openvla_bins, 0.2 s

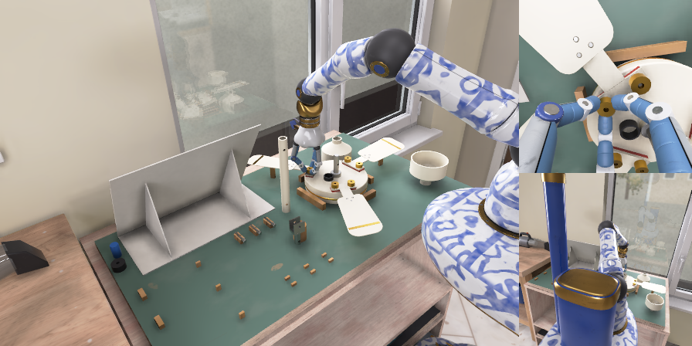R 156 -15 1218, 7 85 52, 100 -4 -7, 15, tips 0 -15 145, 15 8 146, -13 7 146. Base. Camera 733, -8 -85 -52

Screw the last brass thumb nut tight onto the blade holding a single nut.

128 128 128 135 200 170 2 128 119 132 140 135 136 117 133 135 128 128 128
